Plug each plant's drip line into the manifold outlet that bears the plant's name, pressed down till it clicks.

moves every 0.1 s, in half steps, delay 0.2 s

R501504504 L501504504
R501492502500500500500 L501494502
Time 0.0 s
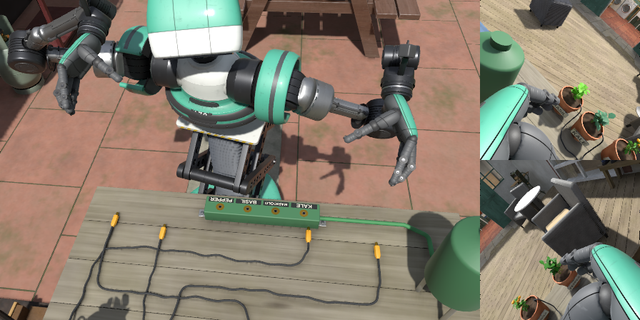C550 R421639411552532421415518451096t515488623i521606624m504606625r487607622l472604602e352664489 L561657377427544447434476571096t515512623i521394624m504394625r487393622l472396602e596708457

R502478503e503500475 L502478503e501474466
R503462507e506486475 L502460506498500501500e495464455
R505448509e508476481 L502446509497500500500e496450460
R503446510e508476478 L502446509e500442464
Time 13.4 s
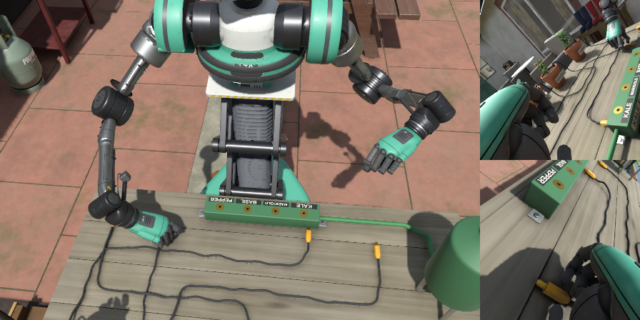C550 R438758392501600508599500490018t517524606i517570607m506543574r490540566l478539560e402702479 L579710409466591475574542552018t517476606i517430608m506457574r490460566l479461560e600719510

hold
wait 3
R554456500
hold
hold
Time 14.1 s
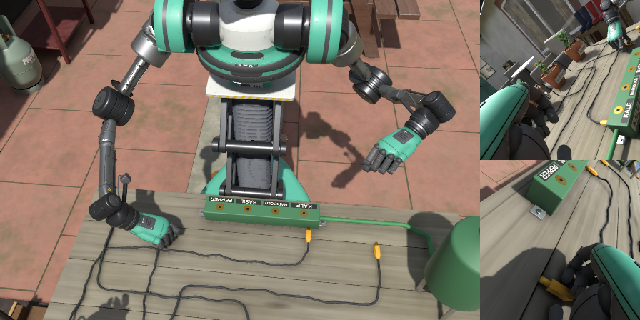C550 R437760392501600508599500489018t517524606i517570607m506543574r490540566l478539560e402703478 L579710409466591475574542552018t517476606i517430608m506457574r490460566l479461560e600719510

hold
R552458502
R552460502482482497500
hold
Ri500500501
R552458502483484495500t500499500
hold
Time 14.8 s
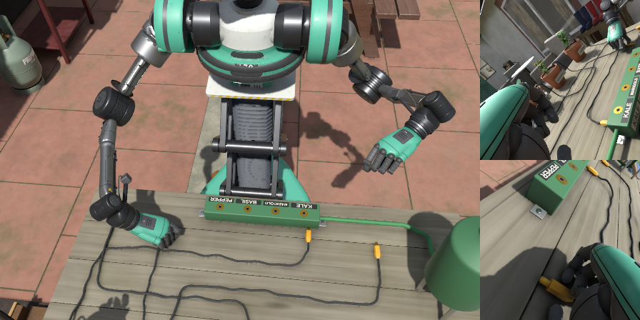C550 R438760392501600507599500490018t517524606i517570607m506543574r490540566l478539560e403703478 L579710409466591475574542552018t517476606i517430608m506457574r490460566l479461560e600719510

Rt500503500i500498501
Rt500505500i500496501
Ri500496501
Ri500495500
Rt500502500i500495500
Ri500495500
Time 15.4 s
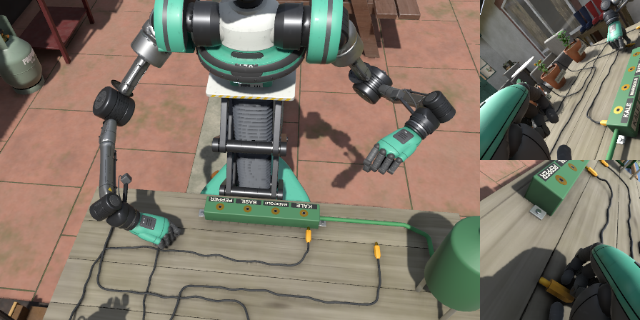C550 R438760392501600507599499490012t517528606i517567607m506543574r490540566l478539560e402703478 L580710409466591475574542552018t517476606i517430608m506457574r490460566l479461560e600719510

Rt500502500i500496501
Rt500503500i500496501
Rt500504500i500496500
Rt500502500i500498500
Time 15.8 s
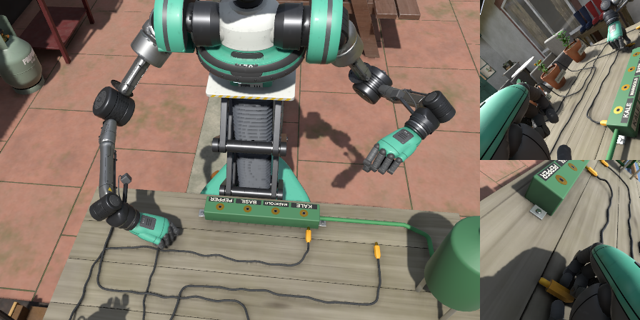C550 R438760392501600507599499490007t517530606i518561607m506543574r490540566l478539560e402703479 L579710409466591475574542552018t517476606i517430608m506457574r490460566l479461560e600719510

Rt501504497i501495497m500500499r500500499l501500499
Rt502511494i502489494m500500497r500500497l501500497
Rt502515491i503485491
Rt502514493m500500497r500500497l501500497
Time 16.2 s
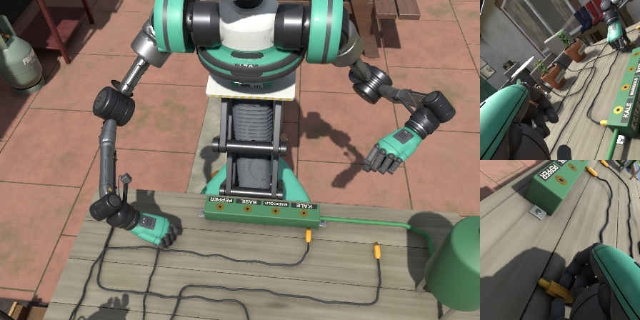C550 R438760392501600507599499490004t517532606i518560607m506543574r490540566l479539559e402703478 L579710409466591475574542552018t517476606i517430608m506457574r490460566l479461560e600719510

Rt502515493i503485492m500500497r500500497l501500497
Rm500500497r500500497
Rm500500497r500500497l500500498
Rm500500497r500500497l500500498
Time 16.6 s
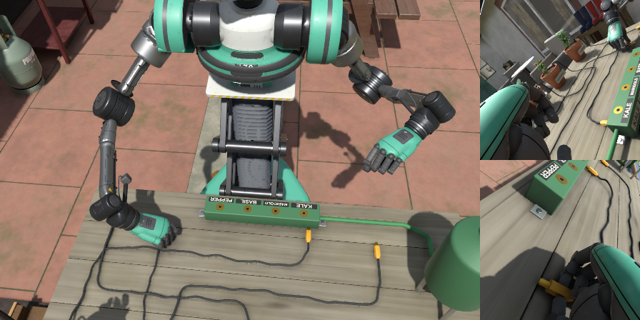C550 R438760392501600507599499490002t518534605i519558606m506543570r490540562l479539556e402703479 L579710409466591475574542552018t517476606i517430608m506457574r490460566l479461560e600719510

R552450502482484497500
R549436504478484497500m500500497r500501498l500501498
R550414508469482497500
R554396513461482496500
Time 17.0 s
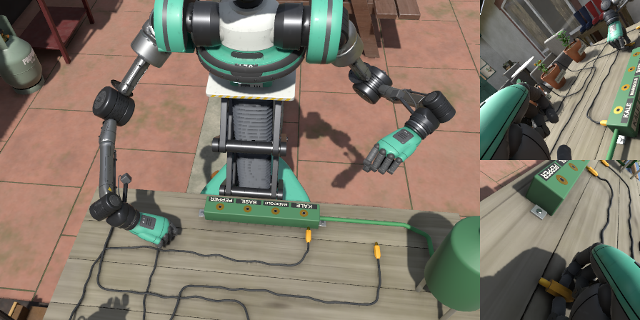C550 R438760392501600507599500490002t518534605i518558607m507543566r491540558l479539553e402703479 L579710409466591475574542552018t517476606i517430608m506457574r490460566l479461560e600719510

R561390515457482494500m500501498r499501499l500501499
R569396516455484495500
R578406517456486497500
R585416519459486497500m500501500r500502499l500501500
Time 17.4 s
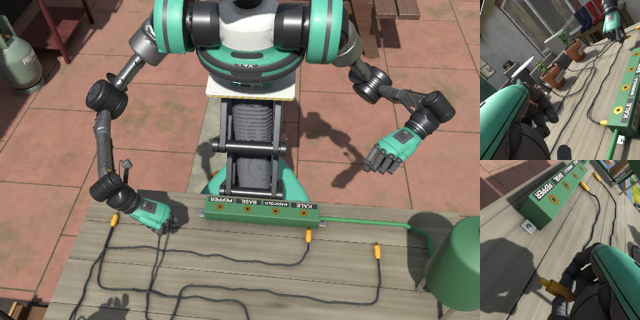C550 R441746392502599488600497494002t518534605i518558607m507544564r490541557l479540551e396701485 L579710409466591475574542552018t517476606i517430608m506457574r490460566l479461560e600719510

R589426521461486496500
R590436520461488496500
R593448520461488496500e546530461
R594456522459488497500e550536460
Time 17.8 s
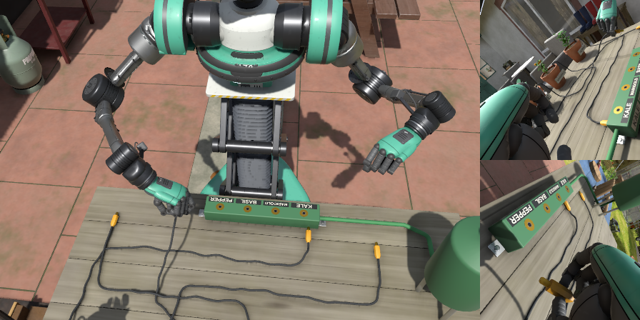C550 R454731392504593463600496501003t518534605i518558607m506545563r490543556l478542551e393700490 L579710409466591475574542552018t517476606i517430608m506457574r490460566l479461560e600719510

R596466523462490497500e553536460
R596476523462490497500
R597490525462490497500
R595506526463490499500
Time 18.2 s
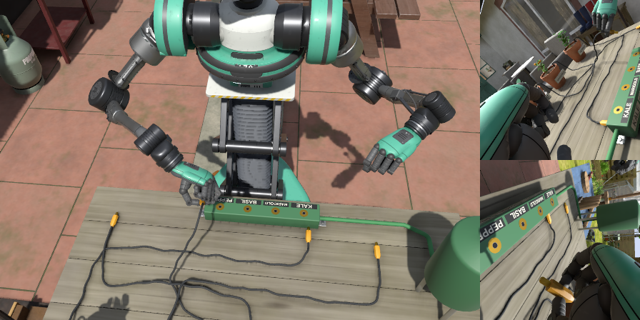C550 R473723394508580440600495507003t518534605i518558607m506545563r490543556l478542551e397705491 L579710409466591476574542552018t517476606i517430608m506457574r490460566l479461560e601719509

R585528527464492500500
R578550530464492500500
R562564533466492499500
R539568530472492500500
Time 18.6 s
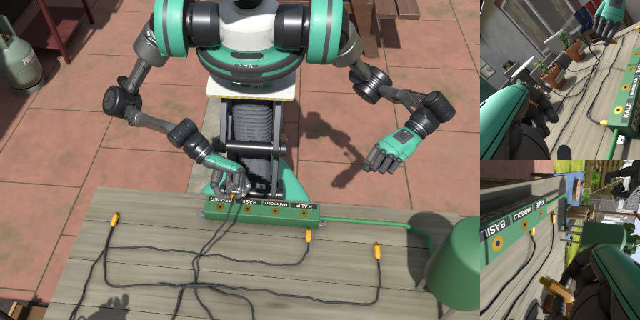C550 R492722396513561422599497514003t518534605i518558607m506545563r490543556l478542551e405714493 L579710409466591475574542552018t517476606i517430608m506457574r490460566l479461560e601719510

R520558525479494499500
R509540521486496498500
R505526516493496501500
hold
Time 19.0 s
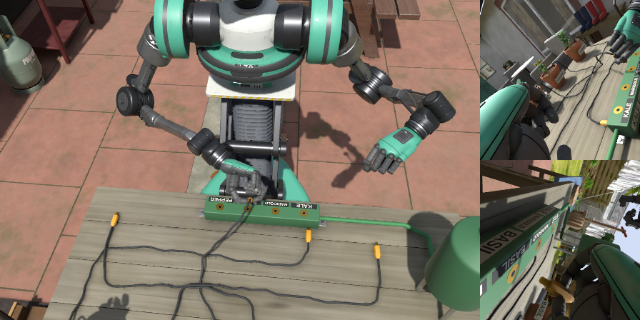C550 R501733400517543411598499519003t518534605i518558607m506545563r490543556l478542551e410721503 L579710409466591475574542552018t517476606i517430608m506457574r490460566l479461560e601719510

R505506509500498500500
hold
hold
hold
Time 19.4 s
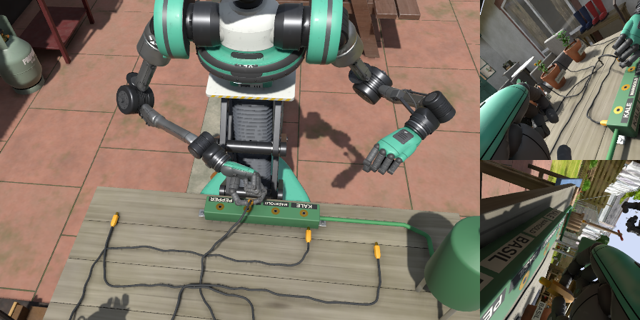C550 R501736401519540410598500520003t518534605i518558607m506545563r490543556l478542551e410721505 L579710409466591475574542552018t517476606i517430608m506457574r490460566l479461560e601719510

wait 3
R502510509
R498516504
R498518501
R500516503
R503516507e501484443
